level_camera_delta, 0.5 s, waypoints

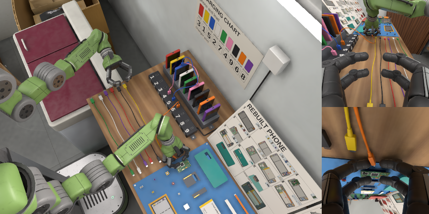R 64 1161 261, 33 86 -38, 75 0 66, 14, tips 18 -15 130, 18 15 131, -18 15 130, -18 -15 131. L -189 1045 602, 51 28 -82, -85 0 -53, 24, tips 18 20 131, 18 -20 131, -18 -20 131, -18 20 131. Base. Camera 1172, -1 91 42, 100 2 0

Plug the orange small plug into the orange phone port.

R501502501500500500501t500500501i500500500m500500501r500500500 L500500500500500500499i500500500m500500500r500499500 B500500500
